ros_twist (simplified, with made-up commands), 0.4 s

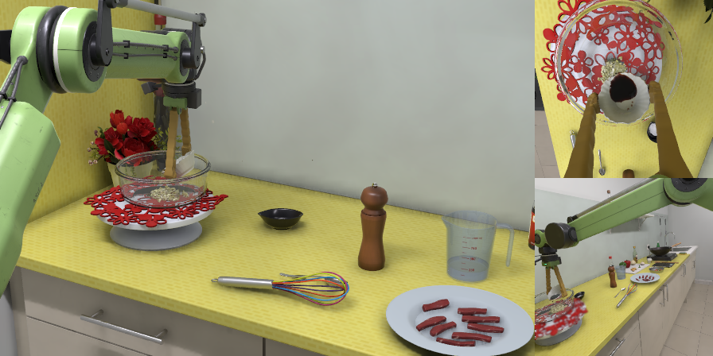R 981 314 1032, 2 5 -100, 97 24 3, 87. Camera -454 -716 1631, 82 46 -34, 49 -87 0

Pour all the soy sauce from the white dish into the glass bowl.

twist: {linear: {x: 0.003, y: 0.004, z: 0.003}, angular: {x: -0.34, y: -0.13, z: 0.13}}
gripper: {position: 0.066}
